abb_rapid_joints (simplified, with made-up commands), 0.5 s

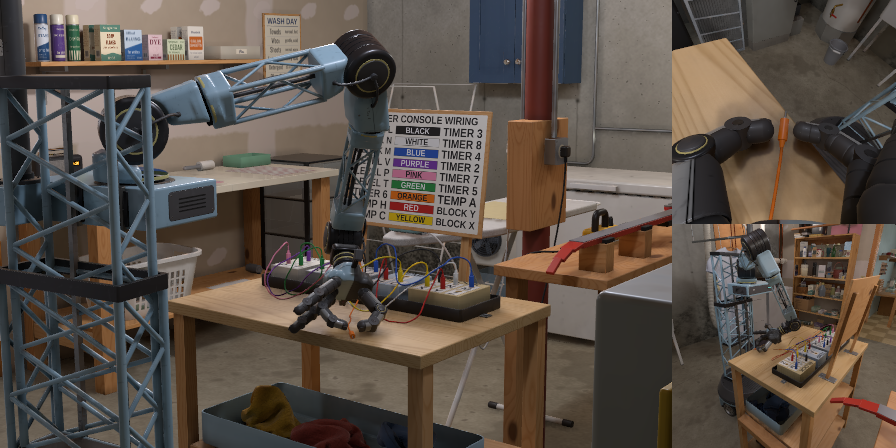R joints 43 71 28 111 -74 80 -91, 396 -308 21, -66 -49 -57, -67 73 14, 20, tips 0 -23 158, 30 125 157, 0 20 160, -30 125 157. Torso joints 679. Base. Camera -1437 -1426 607, 83 53 -16, 53 -85 -1
MoveAbsJ [43.1,71.4,28.0,110.8,-73.9,80.4,-91.3], v10, fine, tool0;
g_MoveTo 20.1;
Set_thumb [0.0,-23.2,158.1];
Set_index [30.3,125.0,156.6];
Set_middle [0.0,20.2,160.0];
Set_ring [-30.3,124.6,157.0];
Set_torso [678.8];
Set_base [0.0,0.0,0.0];

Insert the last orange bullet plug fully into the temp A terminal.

MoveAbsJ [42.3,73.0,27.1,109.4,-74.0,80.3,-91.0], v30, fine, tool0;
g_MoveTo 7.8;
Set_thumb [0.0,-17.4,158.2];
Set_index [30.3,125.5,156.2];
Set_middle [0.0,12.6,160.1];
Set_ring [-30.3,124.8,156.8];
